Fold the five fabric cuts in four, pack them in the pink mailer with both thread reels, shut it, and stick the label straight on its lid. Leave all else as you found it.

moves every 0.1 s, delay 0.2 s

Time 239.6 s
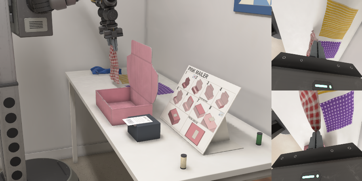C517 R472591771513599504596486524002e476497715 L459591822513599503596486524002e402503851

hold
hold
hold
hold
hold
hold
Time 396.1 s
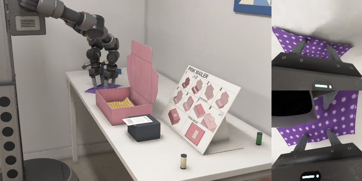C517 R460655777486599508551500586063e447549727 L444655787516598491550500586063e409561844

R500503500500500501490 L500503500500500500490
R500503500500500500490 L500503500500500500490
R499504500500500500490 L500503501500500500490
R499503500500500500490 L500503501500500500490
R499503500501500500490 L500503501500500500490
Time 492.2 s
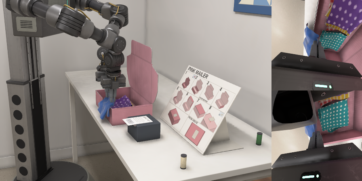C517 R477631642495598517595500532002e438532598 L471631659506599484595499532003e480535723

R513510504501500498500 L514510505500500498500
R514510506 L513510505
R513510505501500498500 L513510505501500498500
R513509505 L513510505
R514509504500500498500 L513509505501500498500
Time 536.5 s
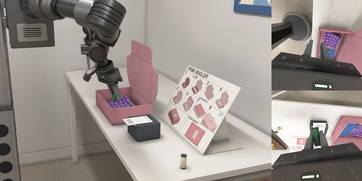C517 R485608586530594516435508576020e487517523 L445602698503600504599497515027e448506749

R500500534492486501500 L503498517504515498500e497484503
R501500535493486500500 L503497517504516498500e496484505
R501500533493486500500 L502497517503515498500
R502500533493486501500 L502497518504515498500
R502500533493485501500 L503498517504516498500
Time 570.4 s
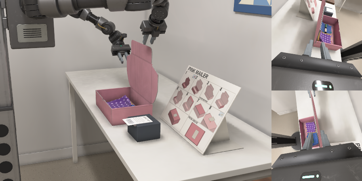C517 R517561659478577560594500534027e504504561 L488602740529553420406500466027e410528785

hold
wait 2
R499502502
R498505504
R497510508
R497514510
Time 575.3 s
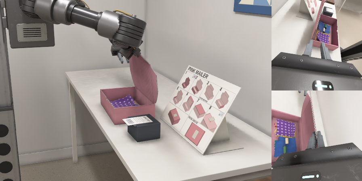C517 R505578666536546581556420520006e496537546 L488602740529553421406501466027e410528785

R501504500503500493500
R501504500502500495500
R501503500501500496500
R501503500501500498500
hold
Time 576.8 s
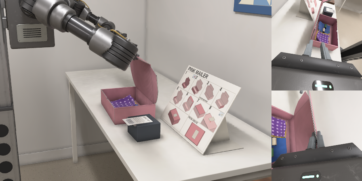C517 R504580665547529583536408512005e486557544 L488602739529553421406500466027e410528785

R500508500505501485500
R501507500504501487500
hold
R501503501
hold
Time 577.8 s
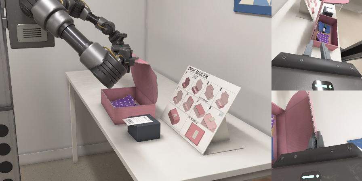C517 R504583665553512584514401505005e479568545 L488602740529553421406500466027e410528785

R500502500
R500502500501500498500
R500503500501500496500
R500504500502500494500
R500505500503499492500
R500506500504499490500
R500507500504500488500
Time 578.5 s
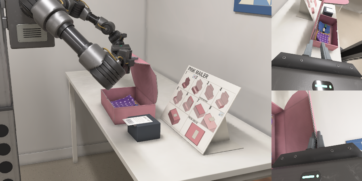C517 R504584665554507584509400503005e477571545 L488602740529553421406500466027e410528785

R500508500504500487500
R501507501505500486500
R502507501505500486500
R501507501505500486500
R501507501504500487500
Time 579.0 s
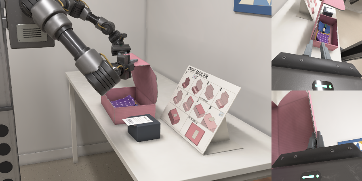C517 R504586665553490584488401496005e472577548 L488602740529553421406500466027e410528785

R501507501504500487500
R502506501504500486500
R502507501505499486500e497508514
R502506501504499486500
R502506501504499487500
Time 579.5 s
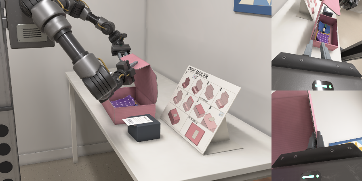C517 R504589665548471583463408488005e469582552 L488602740529553421406501466027e410528785

R502507501504499487500
R502506501504498487500
R502506501503498488500
R502505501502499490500
R501505501501499493500
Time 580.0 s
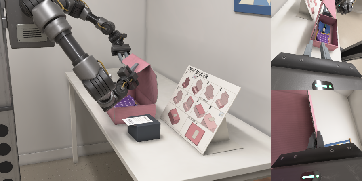C517 R505591666539457582446418482005e468585559 L488602740529553421406500466027e410528785

R501504501501499495500
R501503501501499497500
hold
hold
hold
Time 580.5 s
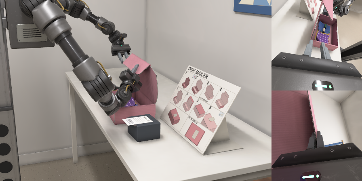C517 R506592666533451581438424480005e467587563 L488602740529553421406500466027e410528785

R499502500499500502540
R498501500499500504540
R498500500498500507540
R497499500497500510500
R497497499496501512500
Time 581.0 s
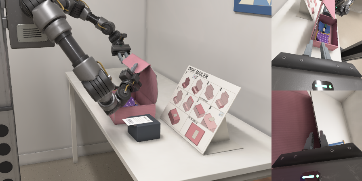C517 R506592666536455581442421481035e467586560 L488602740529553421406500466027e410528785

R497497499496501513500
R497496499496501513500
R497496499496500513500
R498495499497501513500e506491489
R499496499497501512500
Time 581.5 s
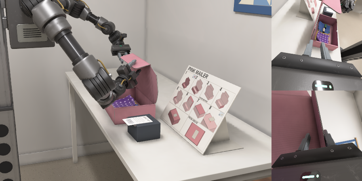C517 R504590666547471584463408489046e469582553 L488602740529553421406500466027e410528785

R499497499497501509500
R499498500498500506500
hold
R500499500
hold
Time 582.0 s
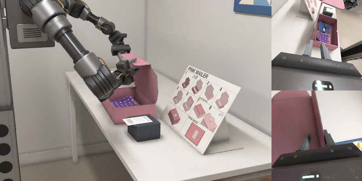C517 R504588666550480584474404492046e471579550 L488602740529553421406500466027e410528785

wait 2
R500500499
hold
R498501498
R497501497
R496501495
R495501494
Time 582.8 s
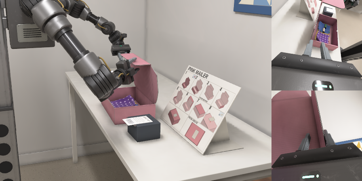C517 R503588665550480584474404492046e471579549 L488602740529553421406500466027e410528785

R494501493 L501500500
R493501493500500501500
R493501492 L501500500500500499500
R493501490
R493501489 L501500500
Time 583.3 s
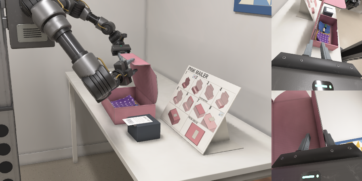C517 R501589662551480584475404492046e469580546 L488602740529553421406500466027e410528785

R493502488500500501500
R494502487500500502500 L501500499501501500500
R496502486500500502500 L501500499
R498502485500500502500 L502500500500500499500
R500503484500500503500 L501500500500500499500
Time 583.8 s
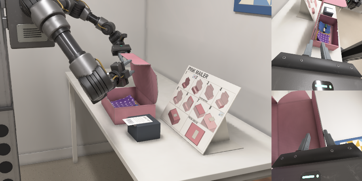C517 R497590657551481584476403493046e467578541 L489602740529553421406502466027e410528784

R503503483499500505500 L501500500
R505503483499499507500
R506503482499498509500 L501500500500500499500
R507504481498498511500e506480481 L501500500
R508505481497498513500 L501500500
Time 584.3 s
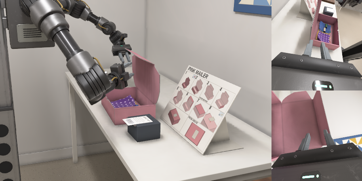C517 R498591648552487585485401494046e466574533 L489602740530553421406503467027e411528784

R508505480497497515500 L501500500
R509505480497497516500 L501500499500501499500
R510505480497497517500 L501500499
R510506482497496518500 L501501500
R510505483497496519500 L502501500
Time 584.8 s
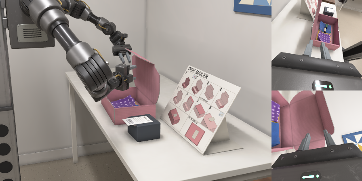C517 R502594639549503587510400498046e469561522 L490603739530553420406504467027e411528784

R510505484496496519500 L502500500501500499500
R509505485496496518500
R509505486496496518500 L501500500
R509505488496497518500
R509505490496497517500 L501500500
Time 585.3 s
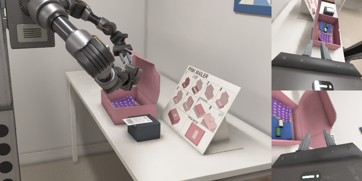C517 R508597630538524589543410506046e471548515 L491603739530553421406505467027e411528784

R509505492497497516500 L501500501500501499500
R509505494497497515500 L502500500
R509504494497497515500
R510503495497497515500e510487504 L501500500
R511503495497497515500 L501500500500500499500
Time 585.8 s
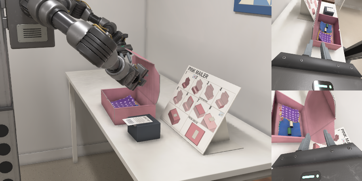C517 R512599626527537589564424512046e473540514 L491603739530553421405506468027e412529783

R511504496496497514500 L501500500
R511504496496497514500 L501500500
R512503497497497515500 L501500500
R512503498497497515500 L501500500501500499500
R513503498497497515500 L501500500
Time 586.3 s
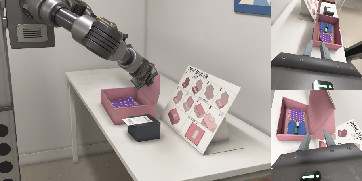C517 R517601623512547588580444519046e478536517 L492603739530553421405507468027e413529783

R513504498497497515500 L501500501
R513503498497498514500 L501500500500501500500
R512502499497498512500 L501500500
R511502499497498511500 L501500500
R510502500498498511500 L501500500500500499500
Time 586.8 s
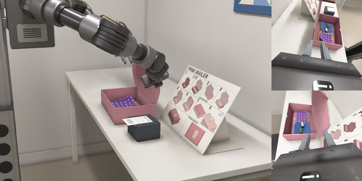C517 R524602622494552585591469525046e485535524 L492603739530553421405508469027e413529783

R509502500498498510500
R508501500498498508500
R507501501498498507500 L500500500
R506501501498499506500
R505500501499499504500
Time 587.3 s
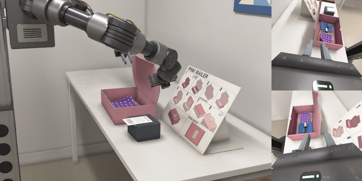C517 R529603622483553583594485529046e490535533 L493603739531553421405509469027e413529783

R503500500499499503500 L500500500
R502501500499500503500
hold
hold
hold
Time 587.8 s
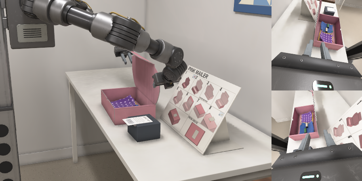C517 R530603622479553582595491530046e493534536 L493603740531553421405509469027e413529782

R501500501500500501476 L502500500500500500496
R502500502500500502500 L504500500500501501500
R503500504499500503500 L506501499499501504500
R503501505498500504500 L508502498498501505500
R502503507499500504500 L509504496499501504500
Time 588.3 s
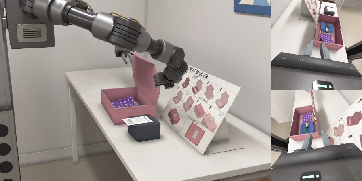C517 R531604624478553582595494530022e493535538 L495603739528553420405506470023e416529781

R500505509499500503500 L508505493499500503500
R497506512 L506506490
R496507513 L504508488500500500500
R495509514 L504509486
R496510514 L504510484
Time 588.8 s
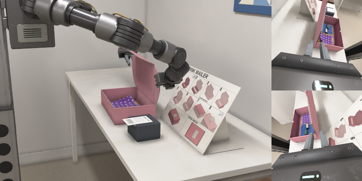C517 R531606628475553581595498530022e495536543 L498606736526553419404502471023e421532777

R496510514 L504510485
R496509514 L504509486
R496508513 L504508488
R496507511 L503507490
R497505508 L502505492
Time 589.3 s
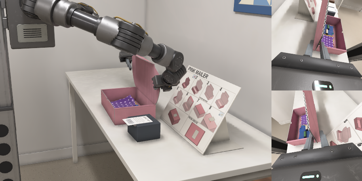C517 R529611636475553581595498530022e496540548 L500611728526553419404502471023e424536774

R498503505 L502502495
L501501497
hold
hold
hold
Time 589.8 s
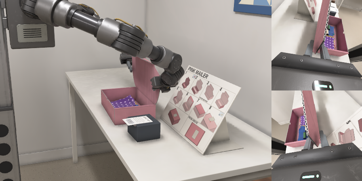C517 R528612638476553581595498530022e496542549 L501612726526553419404502471023e425537773

R500500500500500500486 L499500500500500500485
hold
L500499500
hold
hold
L500500500
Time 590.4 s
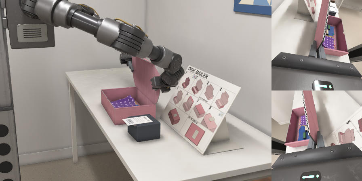C517 R528612638476553581595498530006e496542549 L501612726526553419404502471005e425537773

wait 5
Le502494500
hold
Le504491499
Le507491497
hold
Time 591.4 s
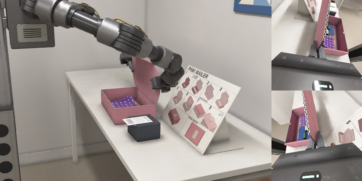C517 R528612638476553581595498530006e496542549 L501612726526553419404502471005e426535772

Le505494497
R499499500500501501500 L500500500500499500500
R499499500500502501500 L499500500500498500500
R499500499500503500500 L498500500500497500500
R499500499500505500500 L498500500500495500500e497496504
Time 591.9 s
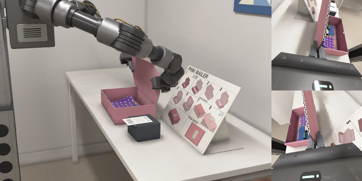C517 R528612638476553582596499529006e496542549 L501612726527553420405502470005e428532772

R498500499500507500500 L497499499500494500500
R497500499500508500500 L497499499500492500500
R497500499500509500497 L497499499499490500500
R497499499500511500500e490502481 L496500499499489500500
R496499499501512500500 L496500499500488500500
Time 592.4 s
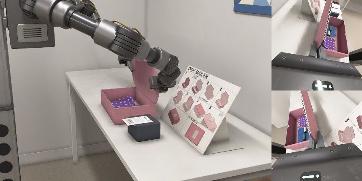C517 R527612637484553583598499519006e492544542 L500612726534553423408502460005e424529775

R496500499501512500505 L496500499500488500500
R496500500501512500500 L497500498500488500500
R497499500501512501500 L497500498500488500500
R496499500501512501497 L497500498500488500500
R496499501500512500500 L497500498499488500500
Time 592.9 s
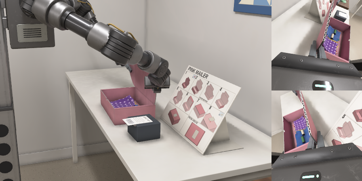C517 R525612637501553585600498499006e487546534 L498612725549553431418502443006e418528780

R496500501500512500500 L497500497499488500500
R496500501501512500505 L497500497500488500500
R497500500501509500500 L498500498500492500500
hold
R500500501
